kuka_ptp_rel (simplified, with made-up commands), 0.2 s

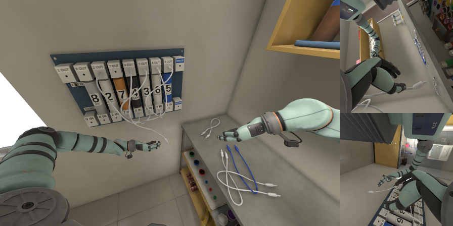R joints 80 68 -67 111 -58 53 55, 431 -59 1209, 50 54 -67, -74 68 0, 34, tips 13 7 105, 13 71 106, 6 36 62. L joints 48 74 -90 92 25 61 -55, 460 251 998, 85 -46 -27, 35 86 -36, 25, tips 13 -20 105, 18 -58 105, 3 -58 105. Torso joints 363. Base. Head 20 34. Camera 90 31 1511, 76 28 -58, 34 -94 -1

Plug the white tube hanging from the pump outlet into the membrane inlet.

R: PTP_REL {A1 0.04, A2 0.08, A3 0.02, A4 0.15, A5 0.00, A6 -0.06, A7 0.11}
R: GRIP(34.1)
L: PTP_REL {A1 1.51, A2 -4.20, A3 0.24, A4 -6.33, A5 -1.34, A6 0.80, A7 2.92}
L: GRIP(25.3)
